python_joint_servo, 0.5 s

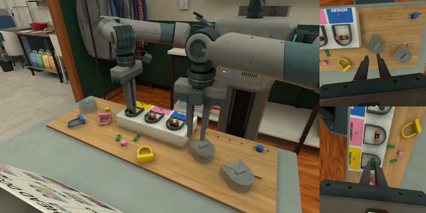R joints 105 57 -97 119 -81 90 -35, 515 -298 958, 0 0 -100, 99 13 0, 13. L joints 96 17 -85 102 -83 95 -83, 552 5 970, 0 0 -100, -22 98 0, 28. Torso joints 634. Camera 971 186 1327, -69 -52 -50, -59 81 -3
right.servo_j([1.827, 0.991, -1.701, 2.085, -1.412, 1.573, -0.615])
right.gripper.move(0.013)
left.servo_j([1.674, 0.303, -1.485, 1.777, -1.453, 1.666, -1.440])
left.gripper.move(0.028)
torso.move(0.634)

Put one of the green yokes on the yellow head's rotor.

right.servo_j([1.818, 0.991, -1.703, 2.088, -1.421, 1.567, -0.613])
right.gripper.move(0.007)
